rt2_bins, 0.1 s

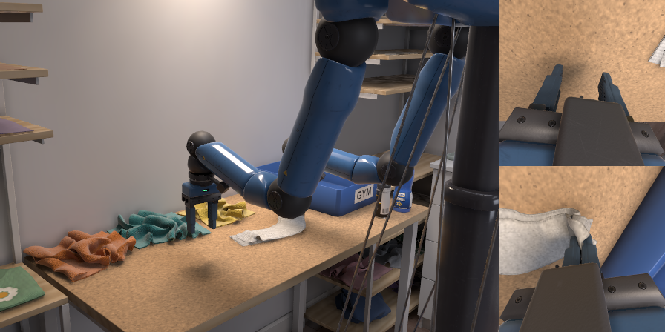R 565 -212 62, 27 -30 -91, 61 -68 41, 7. L 523 205 101, 1 1 -100, -17 -99 -1, 54. Base. Camera -494 1025 615, 69 -68 -26, -70 -72 1

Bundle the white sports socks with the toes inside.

0 123 133 127 122 120 127 244 128 128 128 128 128 128 108 128 128 128
